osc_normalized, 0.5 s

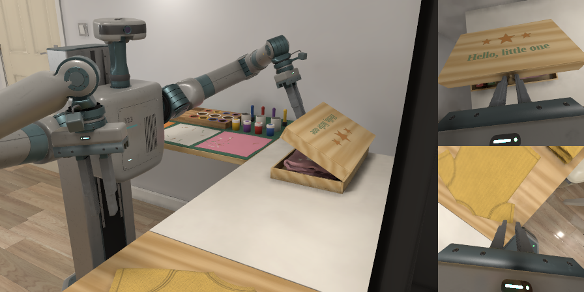R 434 -444 182, 9 0 -100, -86 -50 -8, 24. L 520 428 184, 40 0 -92, 0 -100 0, 22. Base. Camera 980 -897 549, -49 80 -33, 85 52 -1

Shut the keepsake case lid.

[0.000, 0.000, 0.000, 0.000, 0.000, 0.000, 0.63, -0.125, 0.000, -0.263, -0.001, 0.018, 0.003, 0.76, 0.000, 0.000, 0.000]
